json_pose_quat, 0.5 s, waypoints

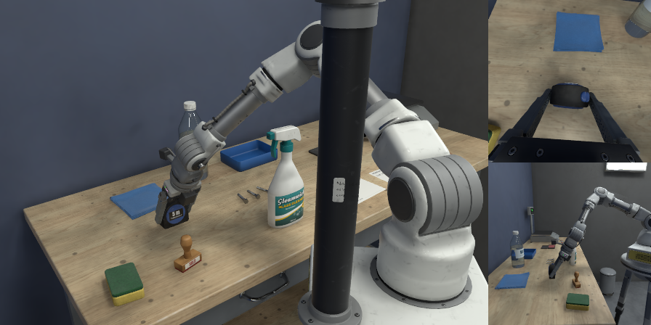R 359 517 63, 36 37 -86, 71 -70 0, 72. Camera -586 169 654, 90 15 -42, 16 -99 -3
{"arm": {"position": [0.359, 0.517, 0.063], "rotation": [0.104, -0.889, -0.372, -0.245], "gripper": 0.072}}

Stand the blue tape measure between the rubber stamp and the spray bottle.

{"arm": {"position": [0.352, 0.389, 0.064], "rotation": [0.103, -0.890, -0.370, -0.244], "gripper": 0.062}}
